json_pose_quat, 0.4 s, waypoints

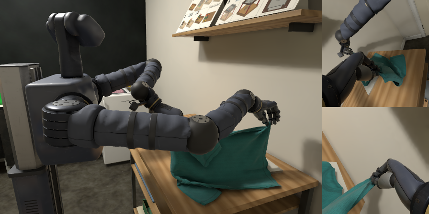R 797 -54 1014, 53 1 -85, 70 56 45, 0, tips 15 43 124, 22 49 125, 5 50 126, -13 47 121, -28 49 109. L 406 -59 989, 25 0 -97, -80 56 -20, 0, tips 12 -44 124, 21 -51 126, 4 -48 124, -12 -47 122, -28 -49 109. Base. Camera 204 -758 1300, 19 95 -26, 98 -20 -1
{"right": {"position": [0.797, -0.054, 1.014], "rotation": [0.240, 0.451, 0.849, 0.135], "gripper": 0.000, "thumb": [0.015, 0.043, 0.124], "index": [0.022, 0.049, 0.125], "middle": [0.005, 0.050, 0.126], "ring": [-0.013, 0.047, 0.121], "little": [-0.028, 0.049, 0.109]}, "left": {"position": [0.406, -0.059, 0.989], "rotation": [0.110, -0.466, 0.876, -0.058], "gripper": 0.000, "thumb": [0.012, -0.044, 0.124], "index": [0.021, -0.051, 0.126], "middle": [0.004, -0.048, 0.124], "ring": [-0.012, -0.047, 0.122], "little": [-0.028, -0.049, 0.109]}, "base": [0.000, 0.000, 0.000]}

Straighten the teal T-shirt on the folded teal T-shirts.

{"right": {"position": [0.796, 0.070, 0.922], "rotation": [0.199, 0.501, 0.833, 0.128], "thumb": [0.021, 0.080, 0.102], "index": [0.018, 0.027, 0.113], "middle": [0.005, 0.037, 0.118], "little": [-0.027, 0.050, 0.109]}, "left": {"position": [0.404, 0.061, 0.885], "rotation": [0.046, -0.523, 0.851, -0.028], "thumb": [0.020, -0.083, 0.101], "index": [0.019, -0.027, 0.114], "middle": [0.005, -0.041, 0.120]}}
